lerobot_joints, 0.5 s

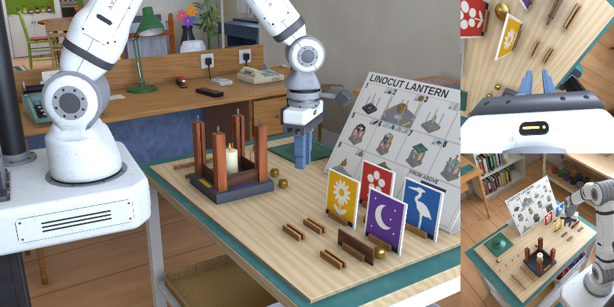R joints 20 25 119 0 36 30, 484 -150 986, 0 0 -100, -76 -65 0, 20. Torso joints 572. Base. Camera -30 -1060 1368, 34 88 -33, 93 -37 -3
{"j1.pos": 19.6, "j2.pos": 25.2, "j3.pos": 119.3, "j4.pos": 0.3, "j5.pos": 35.6, "j6.pos": 29.8, "grip.pos": 18, "t1.pos": 572.1, "forward.pos": 0.0, "left.pos": 0.0, "turn_left.pos": 0.0}

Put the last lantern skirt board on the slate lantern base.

{"j1.pos": 30.6, "j2.pos": 39.9, "j3.pos": 104.6, "j4.pos": -0.3, "j5.pos": 35.2, "j6.pos": 49.3, "grip.pos": 18, "t1.pos": 572.1, "forward.pos": 0.0, "left.pos": 0.0, "turn_left.pos": 0.0}
